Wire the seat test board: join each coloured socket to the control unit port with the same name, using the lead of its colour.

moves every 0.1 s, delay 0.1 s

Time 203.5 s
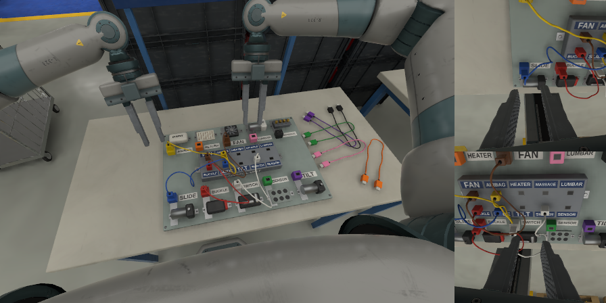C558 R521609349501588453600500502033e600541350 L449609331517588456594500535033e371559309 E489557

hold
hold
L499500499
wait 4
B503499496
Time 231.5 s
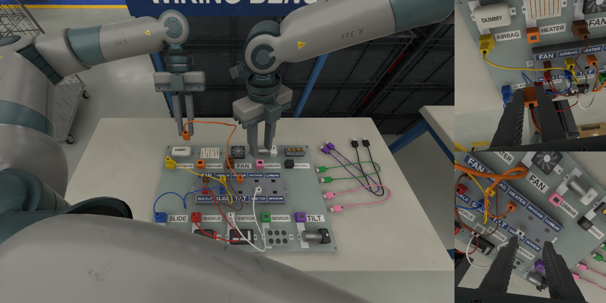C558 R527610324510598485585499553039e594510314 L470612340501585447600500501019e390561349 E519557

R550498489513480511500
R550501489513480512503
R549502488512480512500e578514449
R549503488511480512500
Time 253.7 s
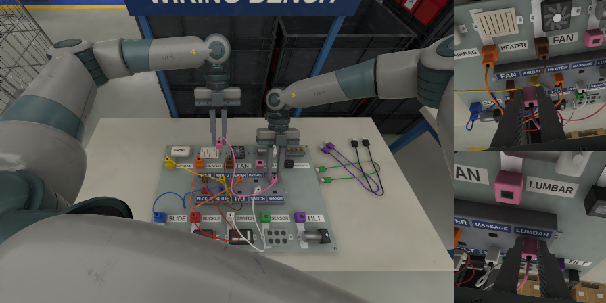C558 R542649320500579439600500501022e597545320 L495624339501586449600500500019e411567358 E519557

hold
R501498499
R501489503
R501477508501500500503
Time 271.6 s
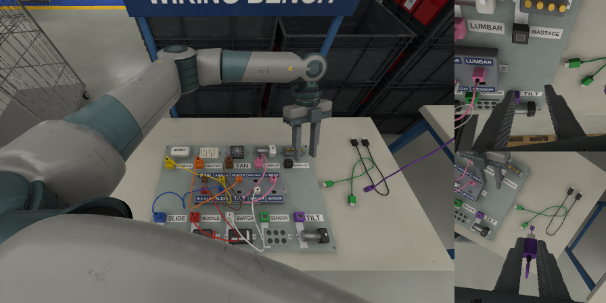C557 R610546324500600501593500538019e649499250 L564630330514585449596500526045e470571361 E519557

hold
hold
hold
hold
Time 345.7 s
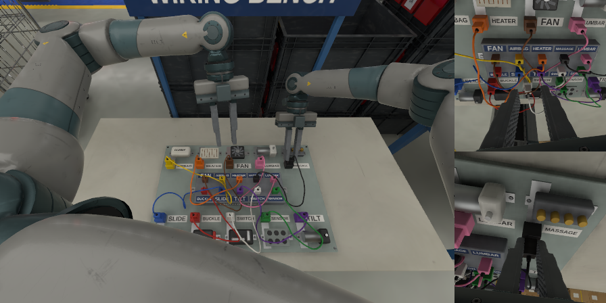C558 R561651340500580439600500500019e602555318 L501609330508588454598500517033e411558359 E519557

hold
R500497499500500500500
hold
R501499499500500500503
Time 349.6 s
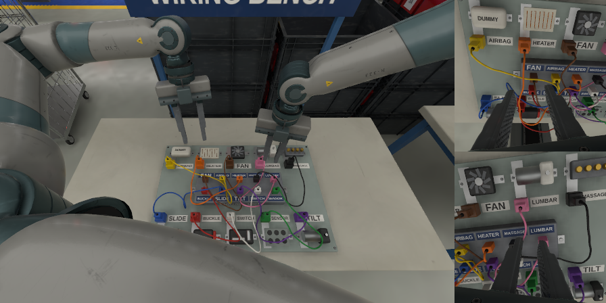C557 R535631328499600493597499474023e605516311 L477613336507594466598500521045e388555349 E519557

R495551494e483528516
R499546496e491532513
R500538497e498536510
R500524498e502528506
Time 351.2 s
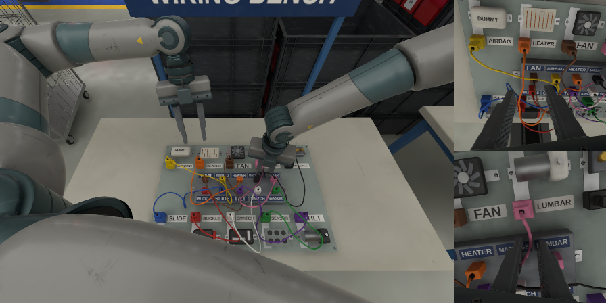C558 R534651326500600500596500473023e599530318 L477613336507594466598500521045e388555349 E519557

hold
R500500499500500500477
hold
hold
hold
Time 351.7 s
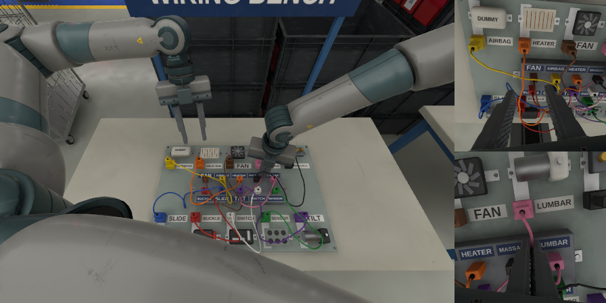C558 R534651326500600500596500473003e599530318 L477613336507594466598500521045e388555349 E519557

R502499498500496500500
R505499498500488500500
R508498498500481500500
R510498498501476500500e514506495
R510498498501475500500e518510494
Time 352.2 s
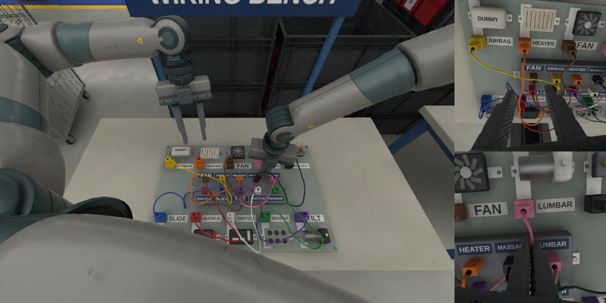C558 R535651325500600500598500482003e600530318 L477613336507594466598500521045e389555349 E519557

R510499498500474500500e515509495
R508500498500478500500
hold
R502499498
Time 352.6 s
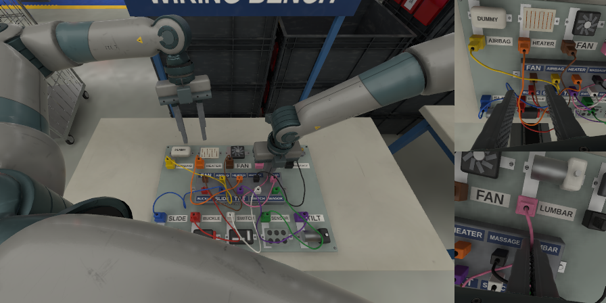C558 R537651325500600500600500509003e604532316 L477613336507594466598500521045e388555349 E519557

hold
R501499498500499500500
hold
hold
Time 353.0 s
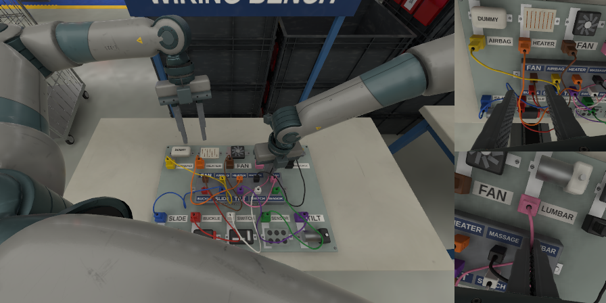C558 R538651325500600500599500515003e605532316 L477613336507594466598500521045e388555349 E519557

hold
R501499499500500500515
hold
hold
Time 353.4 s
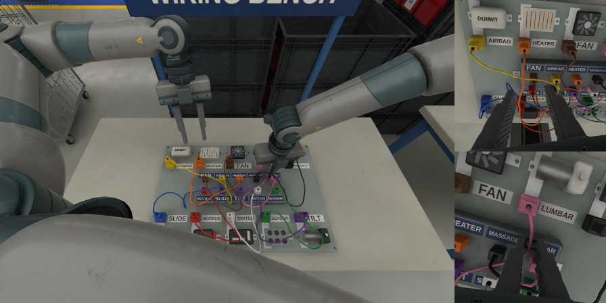C558 R538651325500600500599500515018e604532316 L477613336507594466598500521045e388555349 E519557

hold
R500496499498501500500
R499489500495502500500
R499482501490503499503
R498476501485504499500
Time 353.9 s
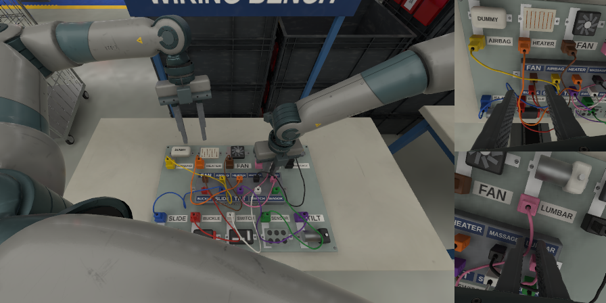C558 R538650325500600498599500515018e604531316 L477613336507594466598500521045e388555349 E519557

R496475500481504499505
R493475499478505499500
R488479499476505498503
R481484499475506498500
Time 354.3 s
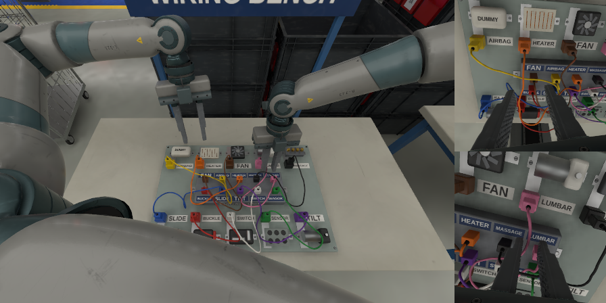C558 R536642326501597477600501509026e603530316 L477613336507594466598500521045e388555349 E519557

R476490498475506499500
R474496497475506499500
R478499496479505499500
hold
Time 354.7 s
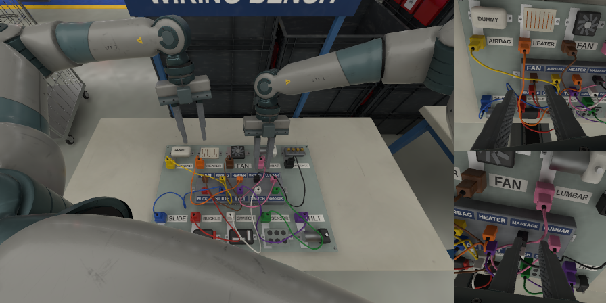C558 R529639326501587451600500502026e596538320 L477613336507594466598500521045e388555349 E519557

R494500497494502500503
hold
hold
R501499498500500500500
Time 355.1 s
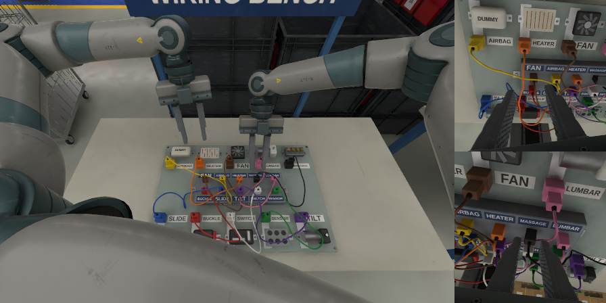C558 R527639325500583444600500500029e591543322 L477613336507594466598500521045e389555349 E519557

L500499499
R500499499
hold
hold
hold
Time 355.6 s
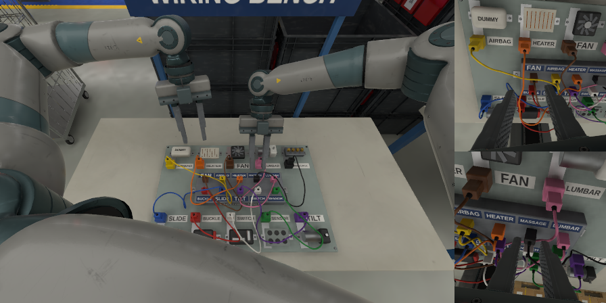C558 R527639325500583444600500500029e591544322 L477613336507594466598500521045e388555349 E519557

R501509494
R502518489
R502524485
R502523486
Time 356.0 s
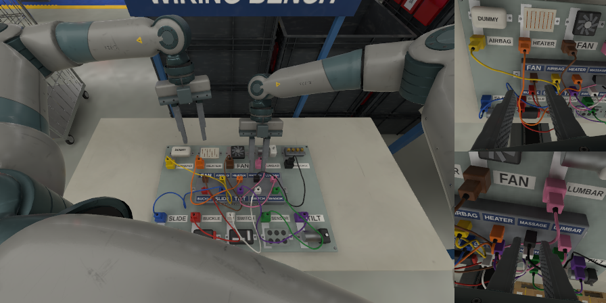C558 R527643324500583444600500500029e591545323 L477613336507594466598500521045e388555349 E519557

R501518488
R501513491e498507501
hold
hold
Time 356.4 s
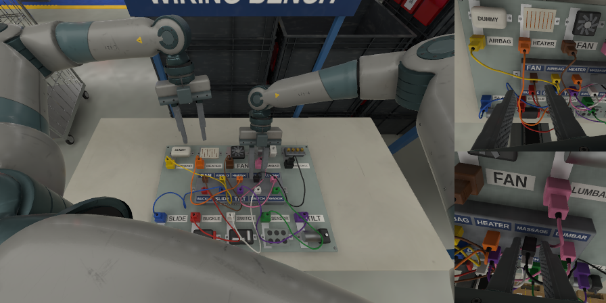C558 R527649320500583444600500500029e591549322 L477613336507594466598500521045e388555349 E519557

hold
R500500498500500500471
hold
hold
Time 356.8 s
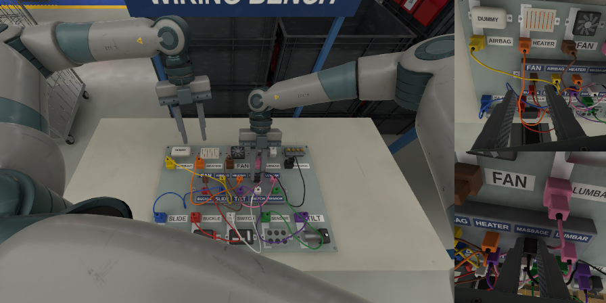C558 R527649320500583444600500500019e591549323 L477613336507594466598500521045e388555349 E519557

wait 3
R501502498501500500500
R501504498502500500500
R501508498
R501511498502500500500
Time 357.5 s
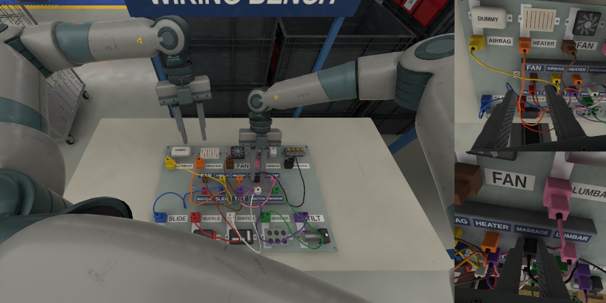C558 R527649320500583445600500500019e591549323 L477613336507594466598500521045e388555349 E519557

R501510499
R501509499
R501504499
R501499498
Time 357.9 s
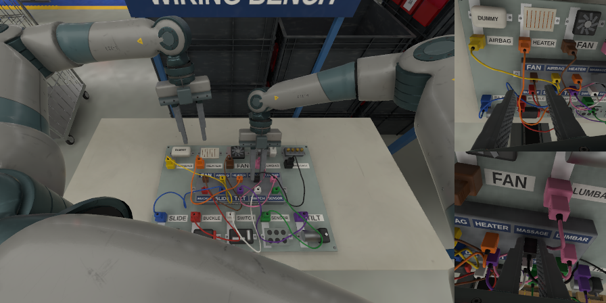C557 R527650321500583445600500501019e591549323 L477613336507594466598500521045e388555350 E519557

R501498498
hold
hold
hold
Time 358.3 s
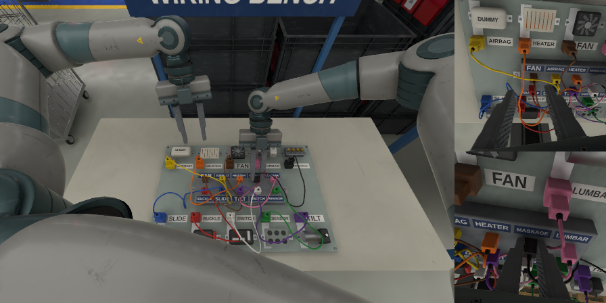C558 R527650320500584446600500500019e591548322 L477613336507594466598500521045e388555349 E519557

hold
R501497499
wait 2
R501496499500500500514
hold
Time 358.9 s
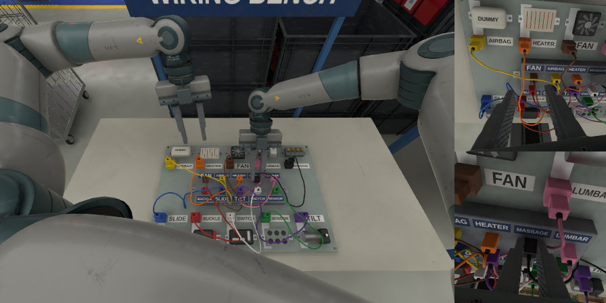C558 R527650320500584446600500500019e592548322 L477613336507594466598500521045e388555349 E519557

R501497499
hold
R501495500500500500503
R501485503
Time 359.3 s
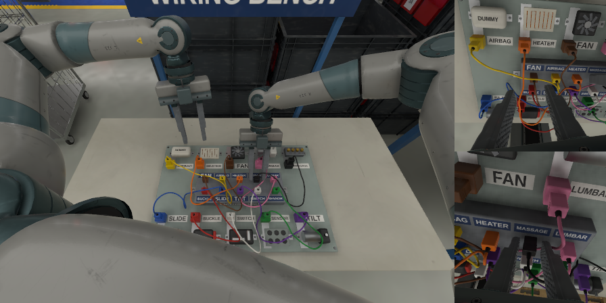C558 R527649320500584446600500500033e592548323 L477613336507594466598500521045e388555349 E519557

R501471508501501500500 L501499499500500500517
R501456511502502500500
R501445513504504500505 L501499498501500500525
R502438511506506500500
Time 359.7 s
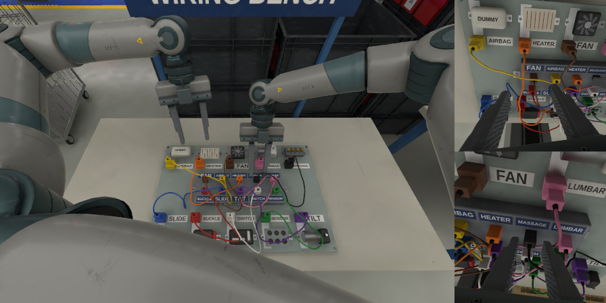C558 R527644322500584446600500500036e593543322 L477613336507594466598500521062e388555349 E519557

R504435509507507500500 L501499498500500500516
R508434506508508500500 L500499499500500500500
R516441508508508499504e522452479
R529454514509508499500e527461477
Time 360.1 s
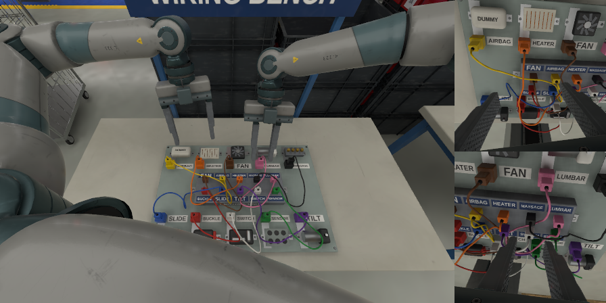C558 R528625326497588452600500494041e598528318 L477613336507594467598500521095e388555349 E519557

R539472519508508499500e529474478 L501499498
R544490521507507499500e530489481
R541502520506506499500
R534506516505505499500 L501499499
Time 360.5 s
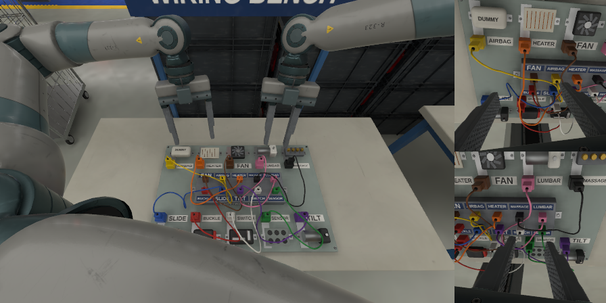C557 R538611332494592462599500484045e607517311 L477613336507594467598500521095e388555349 E519557

R523505511
R513503505
hold
hold
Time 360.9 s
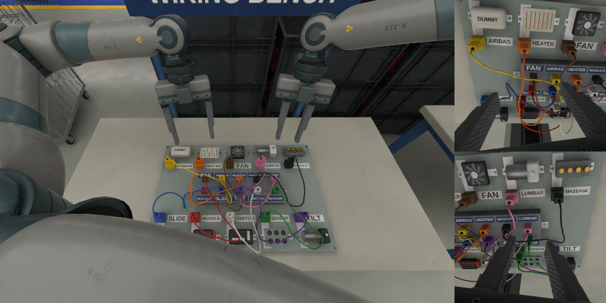C558 R546612336493594466598500480045e612517308 L477613336507594467598500521095e388555349 E519557

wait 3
R500500498
hold
hold
R493500491502499500497
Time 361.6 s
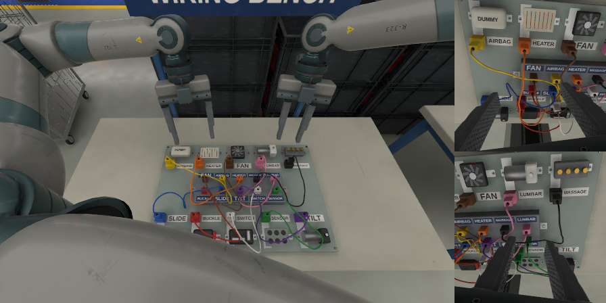C558 R547613336493594466598500479045e612517308 L477613336507594467598500521095e388555349 E519557

R485500482503498499494
R474500470506497499500
R465499460507496499497
R459499453508496499500
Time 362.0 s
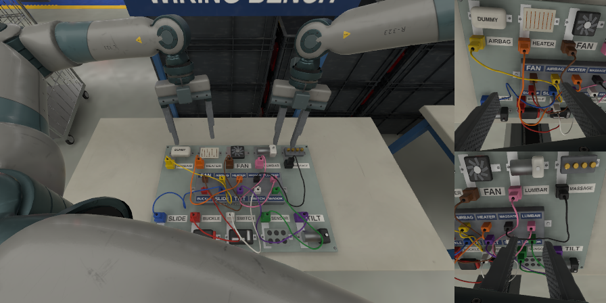C558 R542613331495595470598500482036e611515308 L477613336507594467598500521095e388555349 E519557

R457499449508495499497
R456500448508495499500
R456502448508495499497
R456505449508495500500e451476509
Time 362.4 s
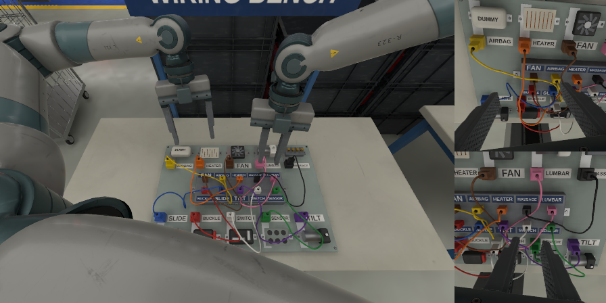C558 R528613316498598478599500487030e603508309 L477613336507594467598500521095e388555349 E519557

R457509449508495500497e443478510
R459516451508495500500e436483511
R461524453508495500500e431492513
R467536460508495500500
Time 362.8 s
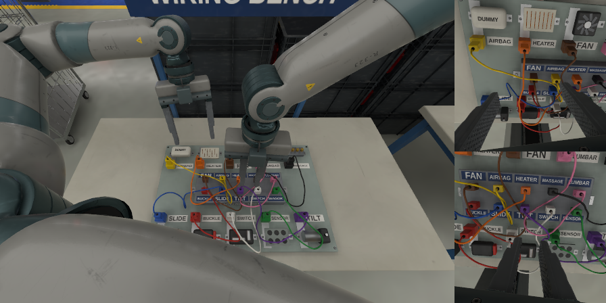C557 R515617301500599488600499492027e586500312 L477613336507594467598500521095e388555349 E519557

R474546467508495500500
R481550475507495501500e452541523
R487549481507495501500e472560526
R491541487e493567525
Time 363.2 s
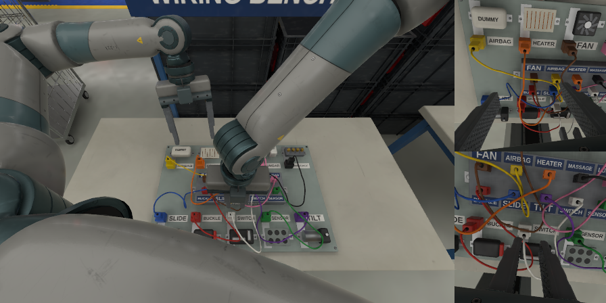C557 R507631291501600496600499498027e564504317 L477613336507594467598500521095e389555349 E519557

R494531491e501560519
R496519495e505541512
hold
R499503498501500500500
